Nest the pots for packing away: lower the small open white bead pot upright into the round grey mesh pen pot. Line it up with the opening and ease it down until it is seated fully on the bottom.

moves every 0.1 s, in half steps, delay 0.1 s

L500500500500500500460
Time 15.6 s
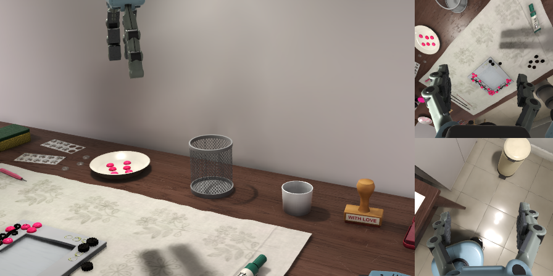C520 R541582263555583496498497400104e483492203 L470554473500600501528501404104e391502466

L504504505502502497460
L513514513508506491460
L525528523514512485460
L539540532519518481460
L551546535521522478460e522634521
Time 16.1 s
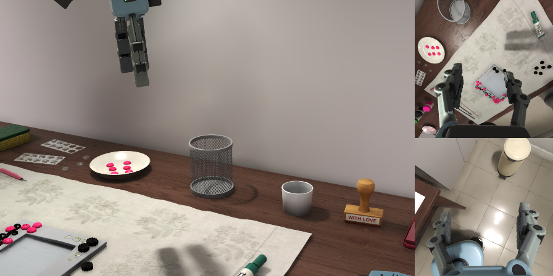C520 R541582263555583496498497400104e483492204 L474558477508599508522506403065e390510468

Re501502498 L562548533520524477460e531640511
L572548529518524479460
L574546529519522481472
L580550527519522486500
L587552527518522490500
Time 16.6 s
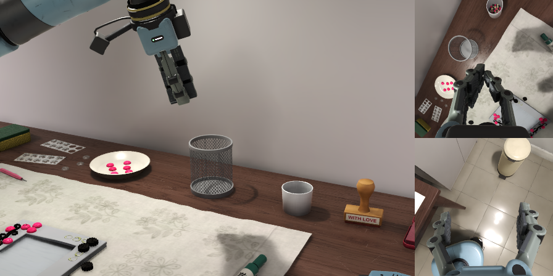C520 R541582263555583496498496400104e483492204 L491571486529594520504520402000e400546470

L592556523514522497500
L592560519508522505500
L593560514503522514500
L591560506497524519500
L585556500492526523500
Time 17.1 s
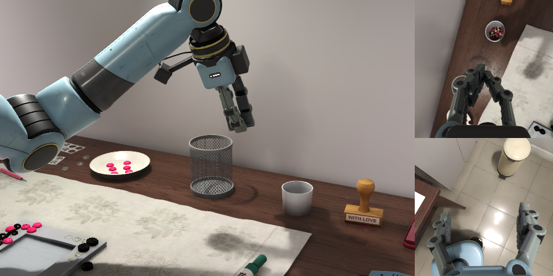C520 R541582263555583496498496400104e483492204 L515586491529594519482525405000e432574457

L576548496489524524500
L565540492489522524500
L554534487490520522500
L542526487491518521500
L529520488494514517500
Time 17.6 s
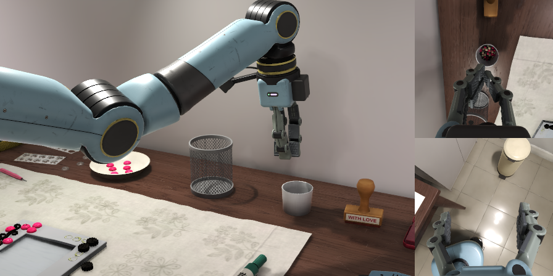C520 R541582263555583496498496400104e483492204 L533598489510599504459507409000e463565444

L518514487496510514500
L509508489499506509500
L506502494500504504500
L502502497
hold
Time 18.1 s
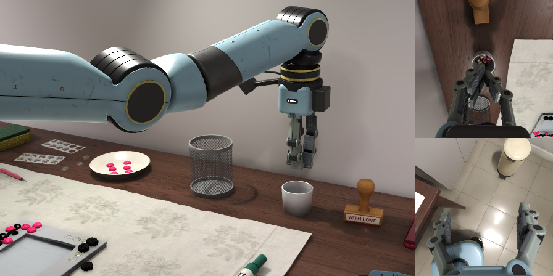C520 R541582263555583496498496400104e483491204 L537601487500600500452500412000e473553440

hold
hold
L497520501
L496538500
L495540497499500502500
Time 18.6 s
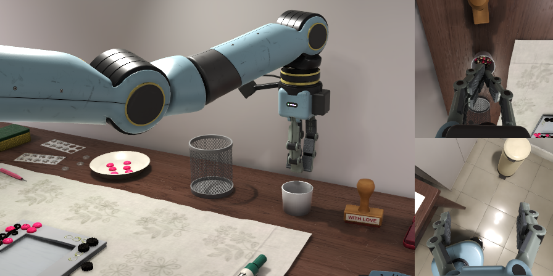C520 R541582263555583496498497400104e483491204 L536604487500600500452500412000e473554440

L497526498
L498512499
hold
hold
hold
L498500499
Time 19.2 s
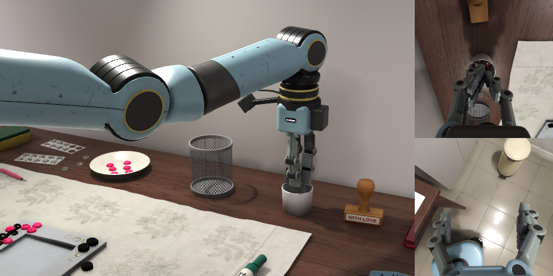C520 R541582263555583496498497400104e483492204 L536609487500600500452499412000e472556439

L498504499
L497508501
L498510499
L500510500
L500508500
